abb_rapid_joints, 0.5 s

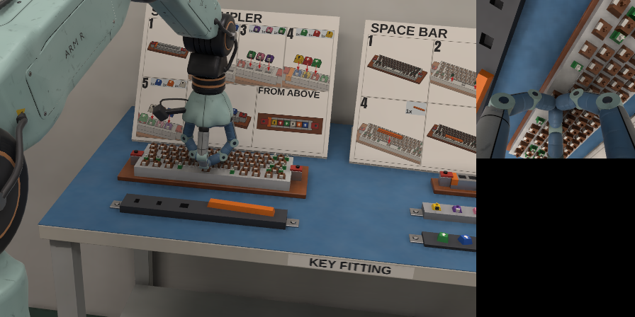R joints 11 56 62 2 55 -11, 619 -122 842, -1 0 -100, 100 -1 -1, 1, tips 0 -9 133, 8 4 133, -7 4 133. Torso joints 280. Base. Camera -449 -301 1387, 89 10 -44, 13 -99 4
MoveAbsJ [10.8,55.7,61.8,1.7,55.4,-10.9], vmax, fine, tool0;
g_MoveTo 1.5;
Set_thumb [0.0,-8.7,133.4];
Set_index [7.9,4.3,133.2];
Set_middle [-7.4,4.2,133.3];
Set_torso [279.8];
Set_base [0.0,0.0,0.0];

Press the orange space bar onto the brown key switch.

MoveAbsJ [15.7,47.8,76.1,2.6,49.0,-14.7], vmax, fine, tool0;
g_MoveTo 45.0;
Set_thumb [0.0,-31.2,133.4];
Set_index [26.3,15.3,132.1];
Set_middle [-26.0,15.3,132.3];
